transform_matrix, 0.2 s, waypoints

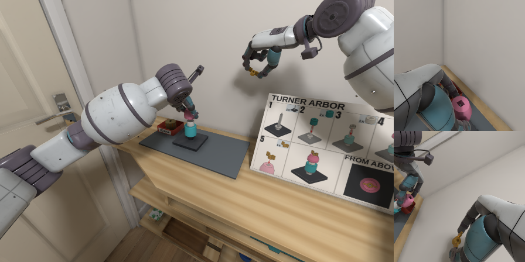R 884 -99 346, 60 9 -79, 38 84 39, 20, tips 23 30 153, 23 85 154, 9 56 78. L 875 144 163, 46 -37 -81, -62 -78 0, 31, tips 21 -23 153, 22 -93 154, 9 -55 79. Base. Head 9 30. Camera 267 14 433, 85 14 -50, 16 -99 0
right matrix: -0.698 0.384 0.604 0.884 0.539 0.837 0.091 -0.099 -0.471 0.389 -0.792 0.346; gripper: 0.020; thumb: 0.023 0.030 0.153; index: 0.023 0.085 0.154; middle: 0.009 0.056 0.078
left matrix: 0.632 -0.624 0.459 0.875 -0.502 -0.781 -0.371 0.144 0.590 0.004 -0.807 0.163; gripper: 0.031; thumb: 0.021 -0.023 0.153; index: 0.022 -0.093 0.154; middle: 0.009 -0.055 0.079
base: 0.000 0.000 0.000
head: 0.159 0.529

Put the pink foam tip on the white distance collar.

right matrix: -0.698 0.384 0.604 0.885 0.539 0.837 0.091 -0.099 -0.471 0.389 -0.792 0.346; gripper: 0.005; thumb: 0.023 0.044 0.150; index: 0.025 0.071 0.151
left matrix: 0.632 -0.624 0.460 0.875 -0.502 -0.781 -0.371 0.145 0.591 0.004 -0.807 0.149; gripper: 0.016; thumb: 0.022 -0.034 0.152; index: 0.023 -0.083 0.153; middle: 0.009 -0.056 0.078
